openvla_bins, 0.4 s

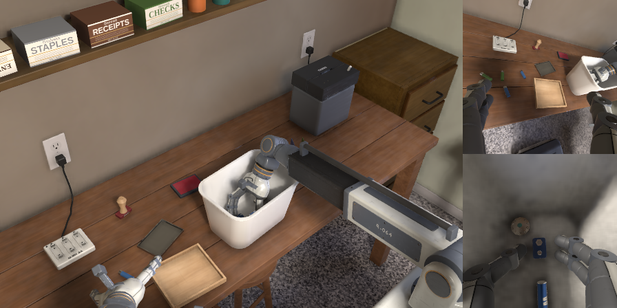R 28 193 1522, -41 88 26, -70 -48 53, 38, tips 0 -27 145, 12 28 147, -12 28 147. L -223 269 1058, -11 -8 99, 84 -53 5, 126, tips 0 75 145, 12 -74 147, -12 -74 147. Camera 1176, 2 -76 -65

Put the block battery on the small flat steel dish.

127 132 131 128 128 128 46 128 132 128 128 124 128 128 124 128 128 128 128 128 128 128 255 128 128 128 128 128 128 128 128 128
